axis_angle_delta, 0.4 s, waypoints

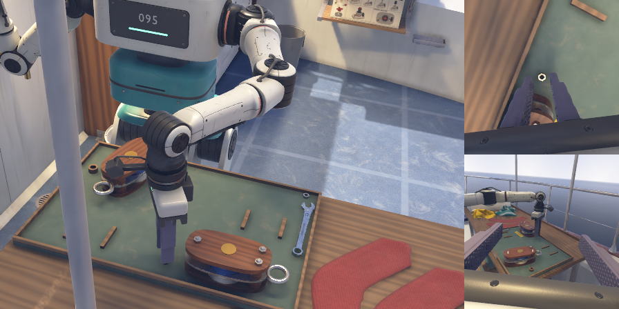R 253 -279 332, 60 80 -7, 79 -60 -7, 128. L 616 225 49, 0 0 -100, -85 -53 0, 28. Base. Camera 1278 471 770, -80 -17 -58, -26 96 8

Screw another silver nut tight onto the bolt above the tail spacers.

right position: 0.0 0.0 0.0
left position: -0.1 0.0 -2.6; rotation: 0.07 -0.69 -0.72 0.1
